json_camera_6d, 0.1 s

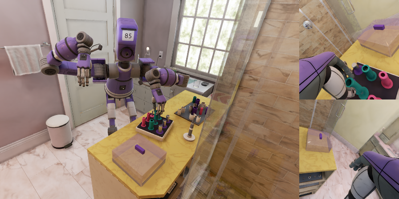R -341 -108 856, -9 88 47, 17 47 -86, 96, tips 15 -12 123, 21 106 124, 4 106 125, -13 107 122. L 42 73 938, -9 88 47, -52 -44 73, 18, tips 14 -30 124, 24 -63 125, 6 -64 125, -10 -43 56. Base. Camera 621, 8 -88 -47
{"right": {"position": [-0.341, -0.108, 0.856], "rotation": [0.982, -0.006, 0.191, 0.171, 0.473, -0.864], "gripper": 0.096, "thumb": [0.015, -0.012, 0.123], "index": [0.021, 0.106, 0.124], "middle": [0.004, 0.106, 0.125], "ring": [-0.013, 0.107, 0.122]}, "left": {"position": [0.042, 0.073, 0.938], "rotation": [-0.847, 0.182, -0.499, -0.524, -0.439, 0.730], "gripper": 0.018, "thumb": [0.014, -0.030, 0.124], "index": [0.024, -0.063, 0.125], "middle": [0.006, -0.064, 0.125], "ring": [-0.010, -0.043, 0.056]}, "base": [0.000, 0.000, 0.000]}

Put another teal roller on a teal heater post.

{"right": {"position": [-0.340, -0.108, 0.856], "rotation": [0.981, -0.006, 0.192, 0.171, 0.473, -0.864], "gripper": 0.096, "thumb": [0.015, -0.012, 0.123], "index": [0.021, 0.106, 0.124], "middle": [0.004, 0.106, 0.125], "ring": [-0.013, 0.107, 0.122]}, "left": {"position": [0.040, 0.089, 0.946], "rotation": [-0.848, 0.181, -0.498, -0.523, -0.439, 0.730], "gripper": 0.004, "thumb": [0.015, -0.040, 0.122], "index": [0.023, -0.058, 0.124], "middle": [0.006, -0.060, 0.123], "ring": [-0.010, -0.043, 0.056]}, "base": [0.000, 0.000, 0.000]}
